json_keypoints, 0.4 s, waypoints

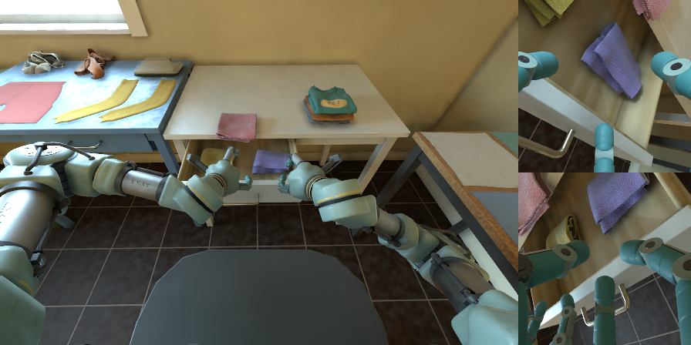R 494 -88 845, 78 24 -58, -55 -17 -82, 28, tips 0 -22 147, 19 11 147, -19 11 147. L 522 74 831, 82 -18 -54, 53 -11 84, 79, tips 0 48 147, 41 -24 147, -41 -24 147. Base. Head 0 49. Camera 103 0 1294, 66 0 -75, 0 -100 0
{"right": {"points": [400.3, -116.9, 913.8, 507.4, -84.3, 864.5, 480.9, -92.3, 825.1], "thumb": [0.0, -22.1, 146.5], "index": [19.1, 11.3, 146.6], "middle": [-18.9, 11.1, 146.8]}, "left": {"points": [423.3, 95.4, 895.6, 548.2, 68.6, 872.5, 495.6, 79.7, 788.9], "thumb": [0.0, 48.1, 146.8], "index": [41.2, -24.1, 147.0], "middle": [-40.7, -23.9, 146.9]}, "base": [0.0, 0.0, 0.000], "head": [0.001, 0.850]}

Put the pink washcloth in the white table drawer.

{"right": {"points": [425.0, -204.1, 940.7, 532.0, -171.5, 891.1, 505.6, -179.5, 852.0], "thumb": [0.0, -22.0, 146.5], "index": [19.8, 11.6, 146.8], "middle": [-18.8, 11.2, 146.7]}, "left": {"points": [498.1, 83.3, 877.9, 626.9, 75.9, 862.7, 578.1, 78.5, 775.6], "thumb": [0.0, 47.9, 146.8], "index": [41.0, -23.7, 147.0], "middle": [-41.0, -24.0, 146.9]}, "base": [-0.1, 0.0, 0.000], "head": [-0.001, 0.850]}
